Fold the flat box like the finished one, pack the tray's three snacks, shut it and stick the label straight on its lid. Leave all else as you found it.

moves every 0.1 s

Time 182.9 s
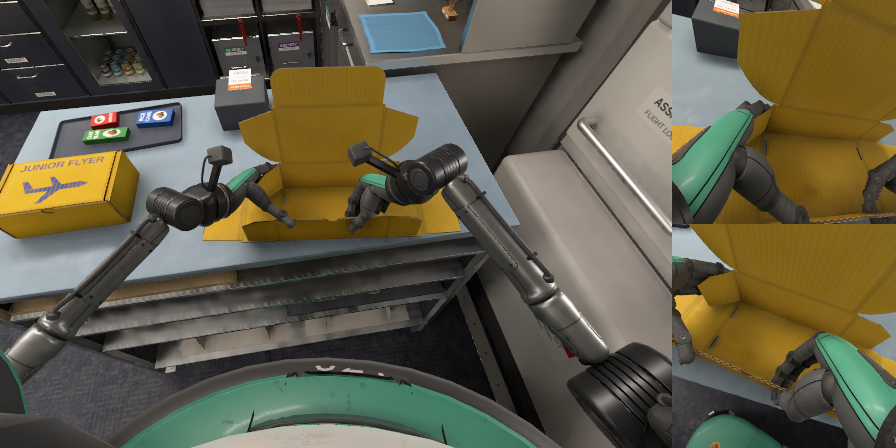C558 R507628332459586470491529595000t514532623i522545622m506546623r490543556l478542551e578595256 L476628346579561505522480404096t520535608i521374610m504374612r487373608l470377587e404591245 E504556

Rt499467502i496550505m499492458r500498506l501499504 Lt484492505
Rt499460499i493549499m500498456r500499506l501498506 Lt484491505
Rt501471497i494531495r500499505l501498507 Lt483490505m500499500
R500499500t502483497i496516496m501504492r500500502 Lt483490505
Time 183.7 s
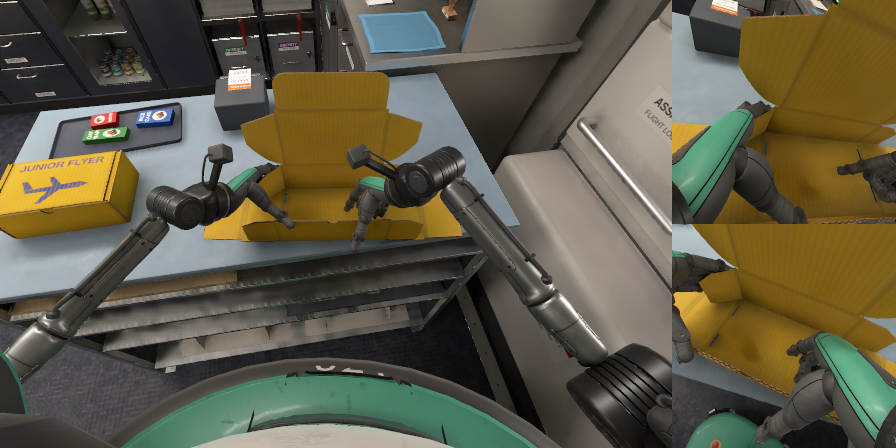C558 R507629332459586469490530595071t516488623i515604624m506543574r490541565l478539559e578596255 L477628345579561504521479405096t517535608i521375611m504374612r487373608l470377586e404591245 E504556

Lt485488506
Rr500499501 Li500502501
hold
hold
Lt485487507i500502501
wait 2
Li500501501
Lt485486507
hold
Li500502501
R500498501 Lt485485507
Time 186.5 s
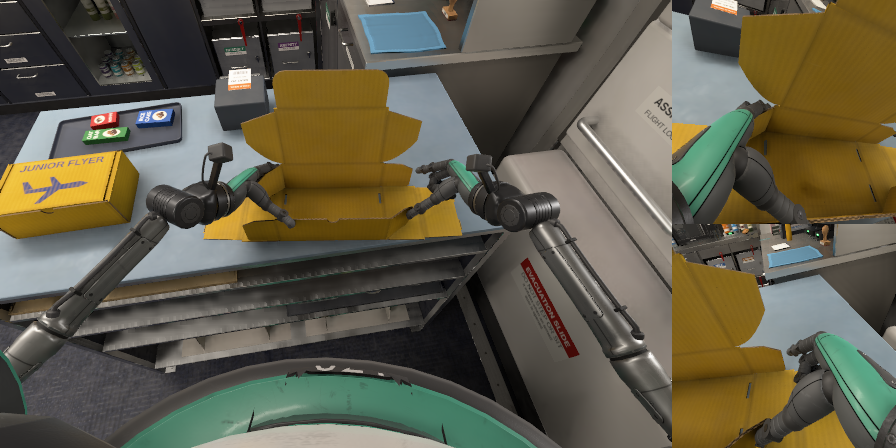C558 R539627351431570516524501597073t515486622i515604624m506543574r490540566l478539560e592594238 L477627346579561504521478405096t517533610i521374610m504373612r487373608l470377586e404591245 E504556

R490500506500477499500 Lt485488505
R491500502500482500500t500508502i500499500 Li500502501
R493501497500490501500t500514504i500492503m500500499r500501499l500500499 Lt485489505
R494502493m500500498r500501498l501501498 Li500502501
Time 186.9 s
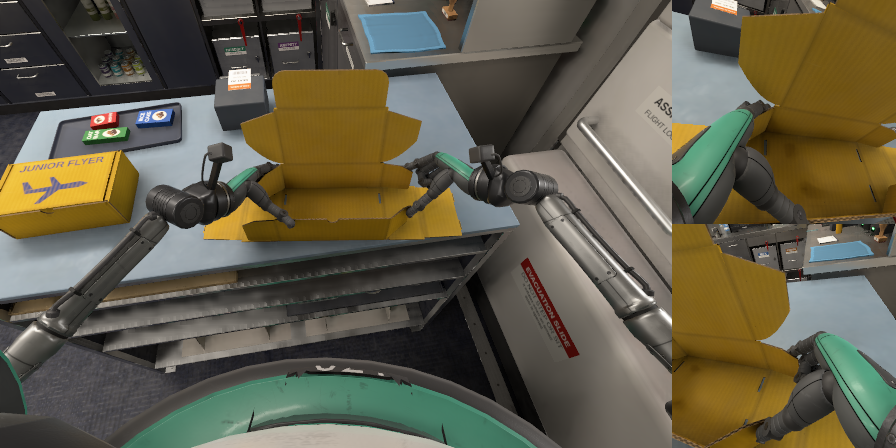C558 R535627351429571499499501600067t515491624i515601625m506543574r490540566l478539560e596589247 L477627345579561504521478405096t517533610i521374610m504373612r487373608l470377586e404591245 E504556

R494502490500499500500t500510502i500493502m500500497
R493503490i500495501r500500498 Lt484489505
R492503492t501503500i500494501m500500498l500500499
R492503494t501502500r500500498l500500499
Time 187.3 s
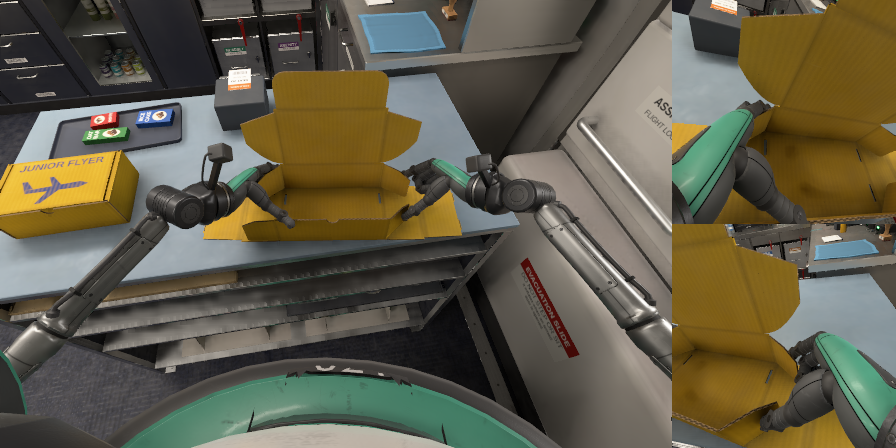C558 R533627347429571498498500600055t514500626i515596626m506543572r490541564l479540558e596589245 L477627346579561504521478405096t517533610i521374610m504373612r487373608l470377586e403591245 E504556

R491502497t502503500i500494501m500500498l500500499
R490502499i500497501m500500499
R489501501i500497501
R487501501
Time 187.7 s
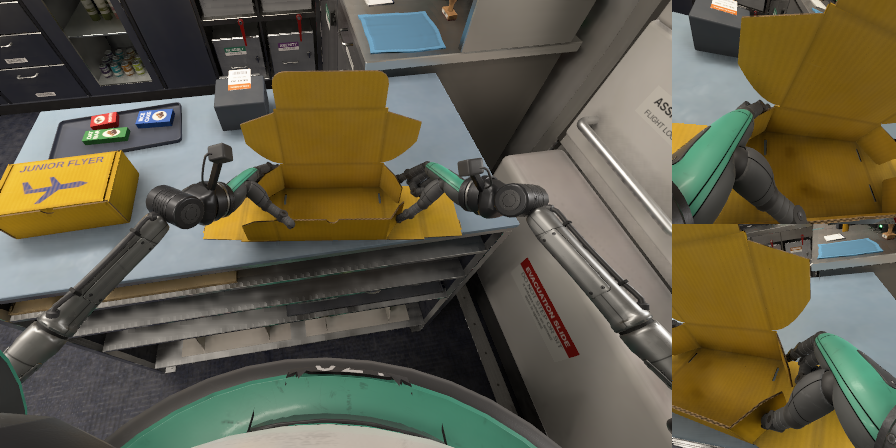C558 R530628346429571498498501600051t514502625i514593627m506543570r490541562l479540557e595590244 L477627346579561504521478405096t517534609i521374610m504373612r487373608l470377587e403591245 E504556

R481501501
R473501500t501502500l500500499
R469501500t502503500i501498500m500500499r500501499 Li500502502
R470501500t502505501i501496501m500500498r500501498l500501498
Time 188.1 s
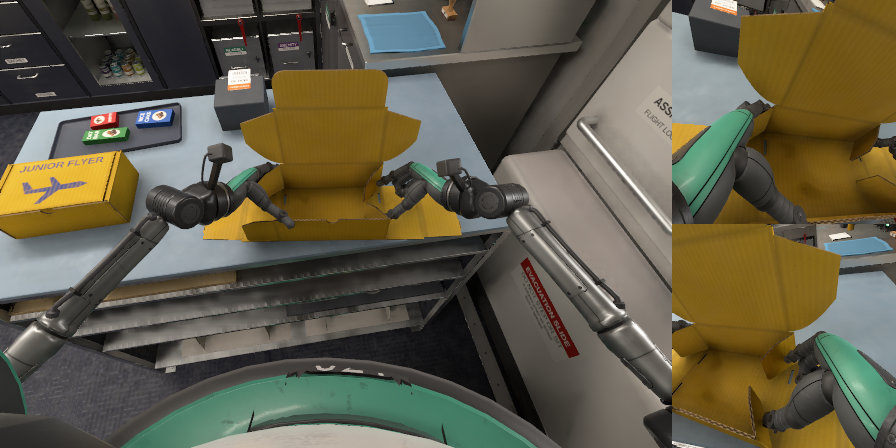C558 R521628346429571498498501600047t513505625i514590628m506543570r490541562l479540556e591592245 L476627346579561504521478405096t517534609i521374610m504373612r487373608l470377586e403591245 E504556

R476500501t502504500i501496500m500500497r500500497l500501498 Li500502502
R483500501t502500500i501499499m500500497r500500497l500501498
R491500501t502496500i501503499m500500497l500501498
R499500501t501493500i501507499m500501498r500501498
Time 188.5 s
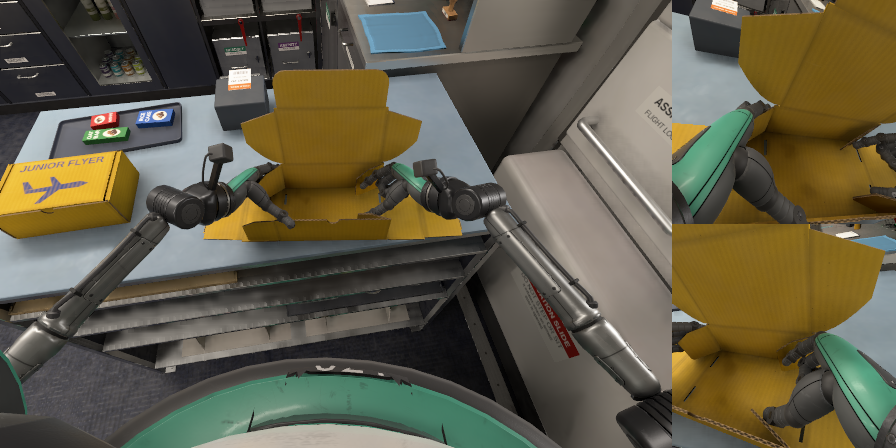C558 R515628346429571498498501600041t514509626i515585627m506544567r490541559l478541554e587594247 L477627346579561504521479405096t517534609i521373610m504373612r487373608l470377586e404591245 E504556

R514500502t501492499i500507499m500501500r500501500l501500500 Li500503502
R529499502t500493499i500506499m500500502r500500501l501499501
R537499502t500494499i500505499m500500503r500499503l501499502
R539497501500499500500t500503500i500499500m500499503r500499503l500499503
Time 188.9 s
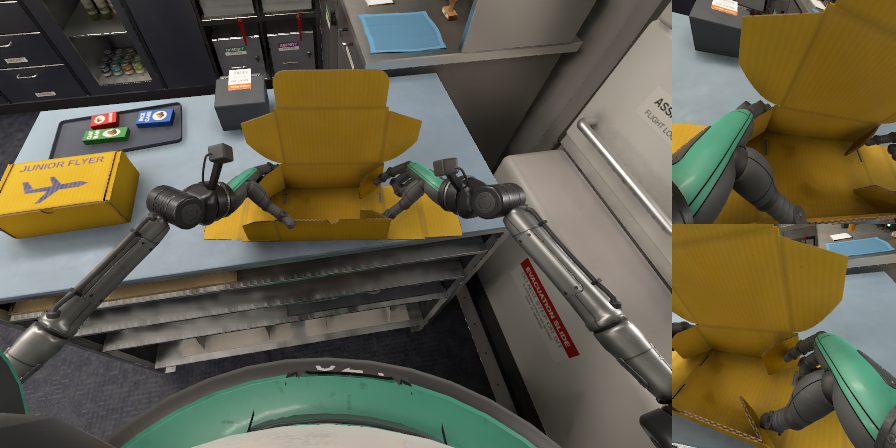C558 R523627346429571498498501600053t515501625i515593626m506544567r490541560l479541554e592592245 L477627346579561504521479405096t517534609i521373610m504373612r487373608l470377586e404591245 E504556

R545490502500492499500t500516500i500487501m500500502l500499502
R550482503502483497500t501525499i501478500m500500499r500500499l500500499
R545483504507476495500t500496499i500505499m500500506r500499505l500499504
R529492503509478494500t500490498i500508497 Lt484487506
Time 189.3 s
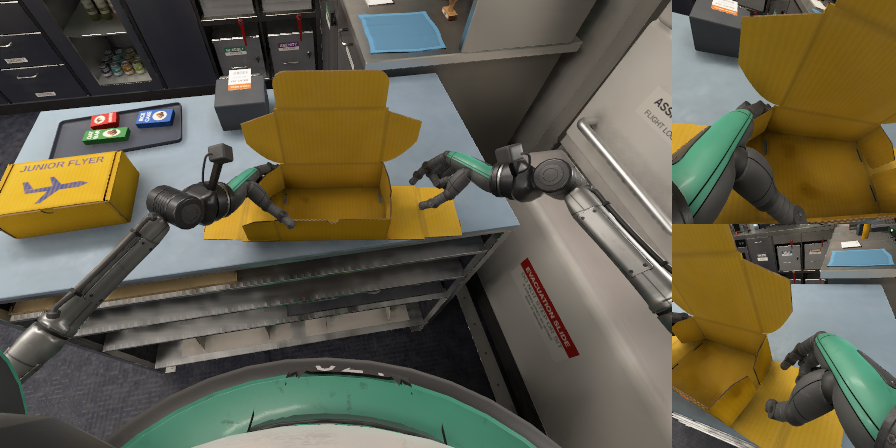C558 R540623346432573490483499599028t516518625i516578627m506544568r490541561l479540555e602584248 L477627346579561504521479405096t517534609i521374610m504373612r487373608l470377586e404591245 E504556

R512499502t500491493i499505488 Li500503502
Rt501506485i500493485
R499500501500499500500t501509484i501490484 Li500503501
Rt500509488i501492491
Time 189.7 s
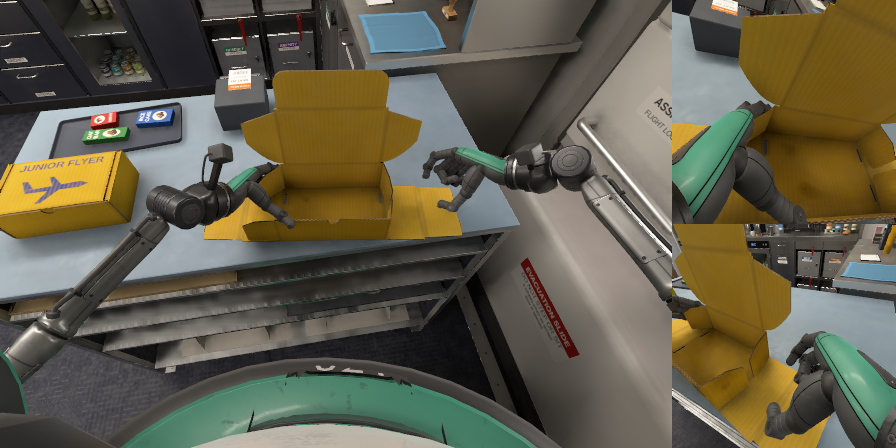C558 R545622346437576485469493595035t516512615i515581614m506544575r490540566l478539560e602583250 L477627346579561504521479405096t517534609i521374611m504373612r487373608l470377586e404591245 E504556

Rt500504494i501497495 Li500503501
Rt500503498i500498499 L500500501500500500500
R500500501t500505499i500495499m500500499r500500499
Rt501512497i502488496m500500497r500500497l501500498
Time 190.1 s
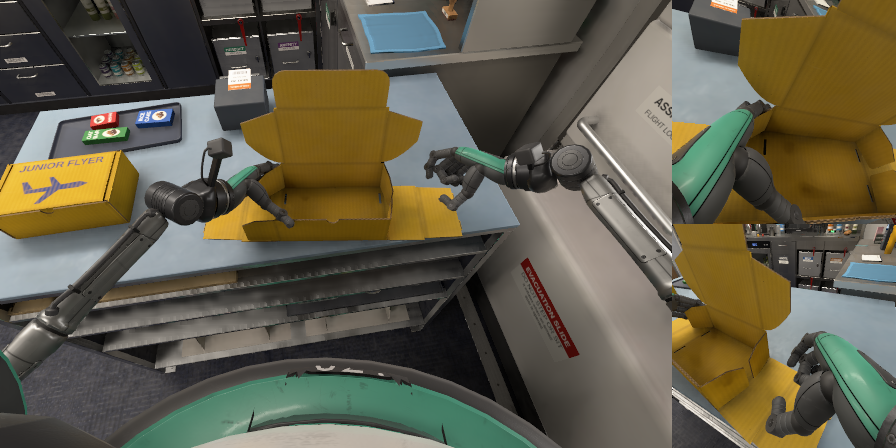C558 R545622346437576484468493594025t516519607i516575607m506544575r490540566l478539560e602583250 L477626345580560503521476405096t511531611i521375610m504373612r487373608l470377587e404591245 E504556

Rt501518495i503483493l501500497 Lt491491505
Rt502517495i503485494m500500497r500500497
Rt500493502i499507504m500500502r500500502l500500502 Lt492492505i501502502m500501500
Rt499485504i497514506r500500502l500500502 Lt493492504
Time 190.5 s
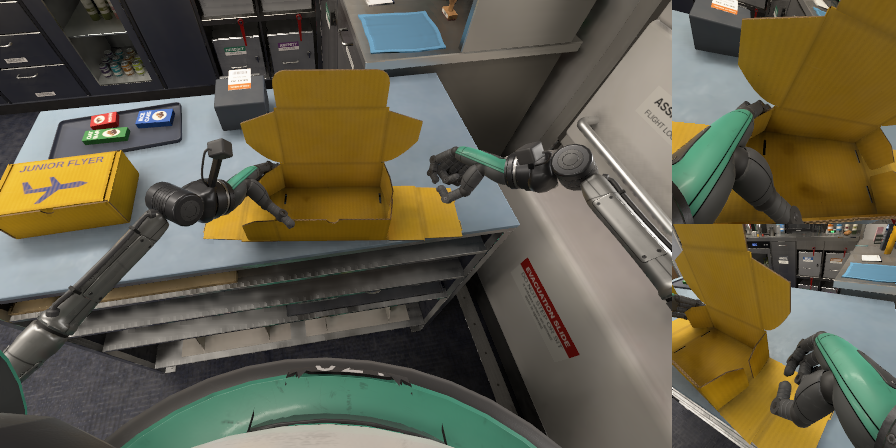C558 R545622346437576485468493594000t518536602i519558601m506543571r491540563l479539557e602583250 L477626345580560503522477405096t511531611i521375610m504373612r487373608l470377587e404591245 E504556

Ri497515505 Lt494492504r501500499
R502500500502498499500r499500501 Lt494492503
R505500499504494498500 Lt495493503i501502501
R510503499509486494500
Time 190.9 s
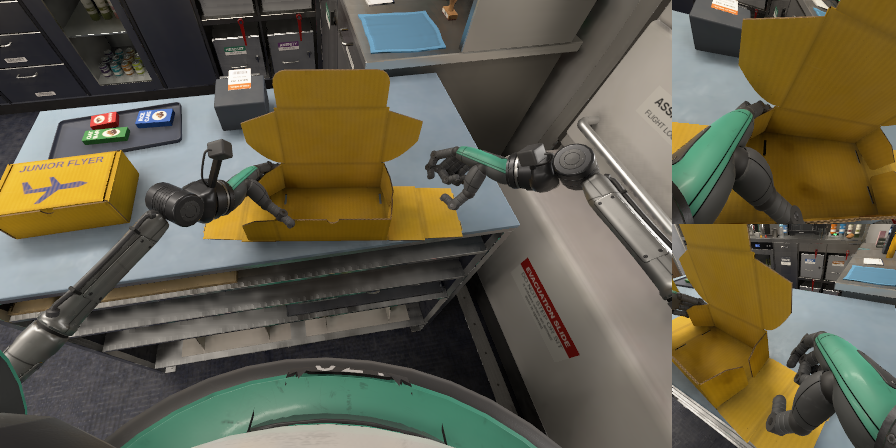C558 R546622346438577485466491594024t516520607i516574608m506544574r490540566l479539559e602583250 L477626345580560503521477405096t512531611i521374611m504374612r488373607l470377587e404591245 E504556

R513506499514477491500 Lt495493503r499500501
R513509500517472488500 Lt496494503
R512510500518470488500
R512511499518471488500 Lt497494503i501501501m501500500
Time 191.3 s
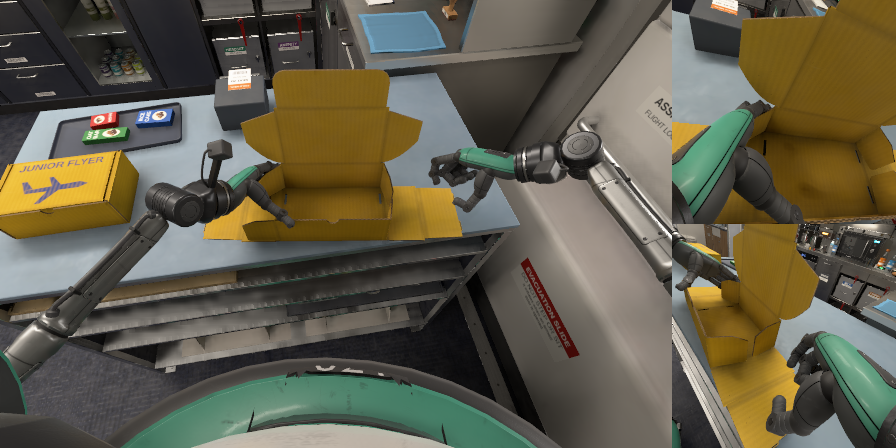C558 R551625346454587484437481575025t516520607i516574608m506544574r490540566l479539559e601582256 L477626345580560503521477405096t513531610i521374610m504374612r487373608l470377587e404591245 E504556

R511511498518472488500 Lt497495503
R511512498518473488500 Lm500499500
R510513499518473488500 Lt497495503m499500500
R509517498515476489500 Lt497496503
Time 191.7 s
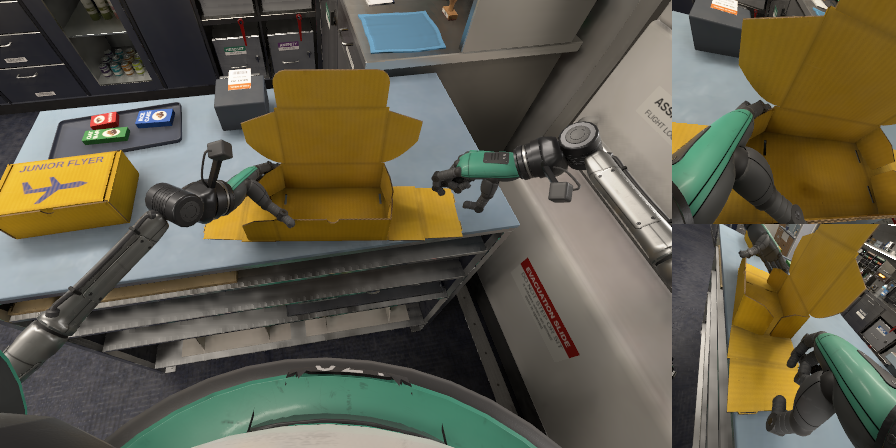C558 R557631345477597495408480535025t516520607i516574608m506544574r490540566l479539559e600580261 L477627345580560503521477405096t514531611i521374610m504373612r487373608l470377587e404591245 E504556

R507519499512482492500
R503518499506489495500
R500515500502496498500 Lt497496502m501500500
R499509500
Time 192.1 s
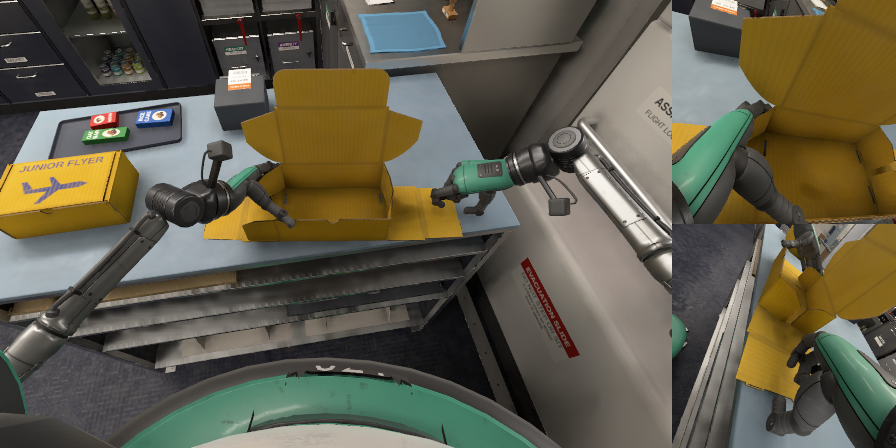C558 R559638345485599502402484516025t516520607i516574608m506544574r490540566l479539559e598580263 L477627345580560503521478405096t515532610i522374610m504373612r487373608l470377587e404591245 E504556

hold
Li500502501
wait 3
Lt497496502
R500499500
hold
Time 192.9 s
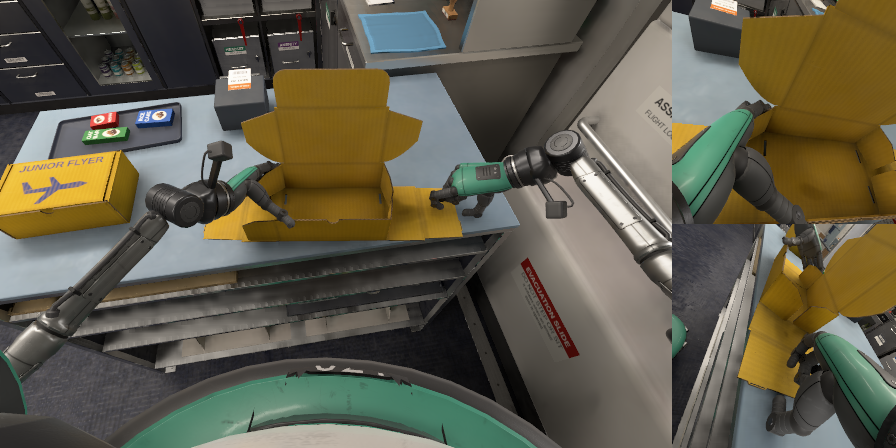C558 R559639345485599502403484516025t516520607i516574608m506544574r490540566l479539559e598581262 L477627345580560504521478405096t515532610i521374610m504373612r487373608l470377587e404591245 E504556

hold
Lt497497502i499502501
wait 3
R500502499
R500503499
R500503499 Li500501501
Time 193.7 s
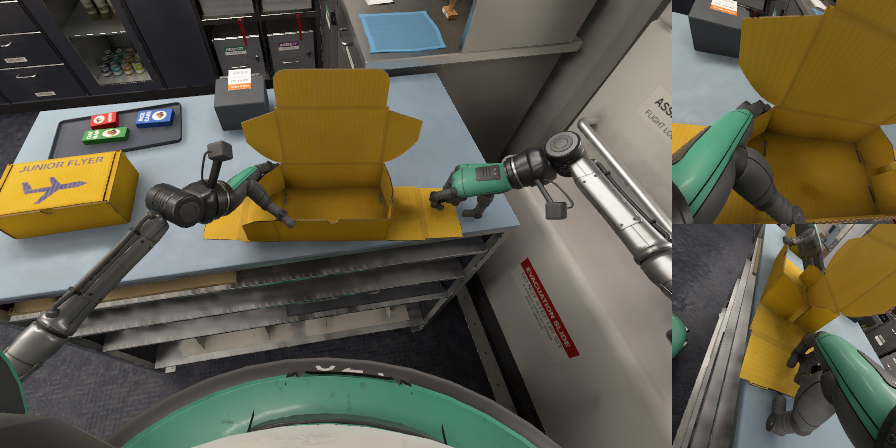C558 R559639345485599502403484516025t516520607i516574608m506544574r490540566l479539559e597581262 L477627345580560504521478405096t515533610i521374610m504373612r487373608l470377586e404591245 E504556

R499502500501500500500
R498502500
R497502500 Lt498497502
R497502500
